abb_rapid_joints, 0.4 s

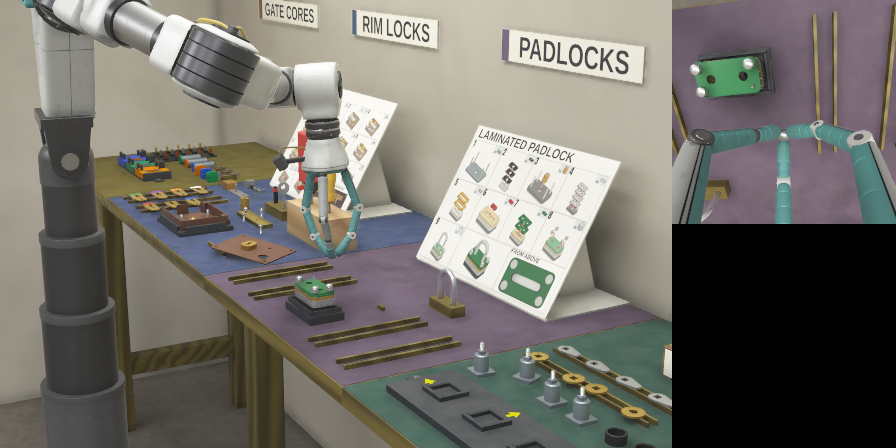R joints 58 71 -84 132 61 -81 3, 415 -309 86, 5 -5 -100, 49 87 -2, 7, tips 0 -10 199, 8 4 198, -9 5 199. Torso joints 495. Base. Camera -193 -2007 628, 33 91 -26, 94 -34 -1
MoveAbsJ [58.2,70.6,-84.4,131.8,61.3,-80.7,3.1], vmax, fine, tool0;
g_MoveTo 7.3;
Set_thumb [0.0,-10.3,198.5];
Set_index [8.4,4.5,198.4];
Set_middle [-9.2,4.9,198.9];
Set_torso [495.0];
Set_base [0.0,0.0,0.0];

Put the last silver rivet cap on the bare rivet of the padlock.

MoveAbsJ [54.2,79.9,-86.2,136.5,57.8,-74.8,-5.1], vmax, fine, tool0;
g_MoveTo 0.0;
Set_thumb [0.0,-5.3,196.6];
Set_index [0.5,-0.2,195.5];
Set_middle [-1.1,-0.7,195.8];
Set_base [0.0,0.1,0.0];
